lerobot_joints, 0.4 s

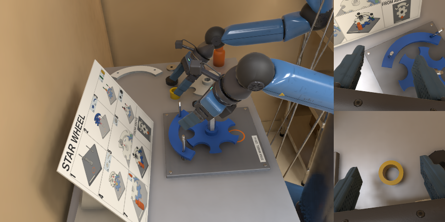R joints 7 -22 106 11 -45 163, 434 -226 904, 64 6 -77, 9 -100 0, 86. L joints 0 -20 134 22 -81 148, 410 133 1067, 52 -37 -77, -58 -82 0, 71. Torso joints 832. Base. Camera 473 755 1611, 0 -76 -65, -100 5 -7
{"right_j1.pos": 6.5, "right_j2.pos": -21.6, "right_j3.pos": 105.6, "right_j4.pos": 10.7, "right_j5.pos": -45.0, "right_j6.pos": 163.2, "right_grip.pos": 92, "left_j1.pos": 0.0, "left_j2.pos": -20.4, "left_j3.pos": 134.4, "left_j4.pos": 22.2, "left_j5.pos": -80.5, "left_j6.pos": 147.6, "left_grip.pos": 75, "t1.pos": 832.3, "forward.pos": 0.0, "left.pos": 0.0, "turn_left.pos": 0.0}

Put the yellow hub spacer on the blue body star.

{"right_j1.pos": 6.0, "right_j2.pos": -19.4, "right_j3.pos": 98.8, "right_j4.pos": 11.2, "right_j5.pos": -40.4, "right_j6.pos": 162.7, "right_grip.pos": 68, "left_j1.pos": 0.1, "left_j2.pos": -20.4, "left_j3.pos": 134.4, "left_j4.pos": 22.2, "left_j5.pos": -80.5, "left_j6.pos": 147.6, "left_grip.pos": 75, "t1.pos": 832.4, "forward.pos": 0.0, "left.pos": 0.0, "turn_left.pos": 0.0}
